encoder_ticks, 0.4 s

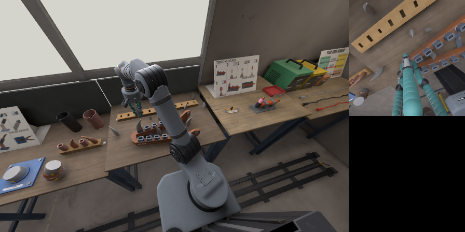R joints -18 -8 31 81 -22 79 -7, 575 235 151, 0 1 -100, 19 -98 -1, 27. Torso joints 698. Base. Camera 15 148 728, 62 -17 -76, -27 -96 0
1840,1954,2404,2970,1797,2952,1969,27,698,0,0,2048

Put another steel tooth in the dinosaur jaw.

1802,1979,2328,2910,1722,3130,2115,0,698,0,0,2048
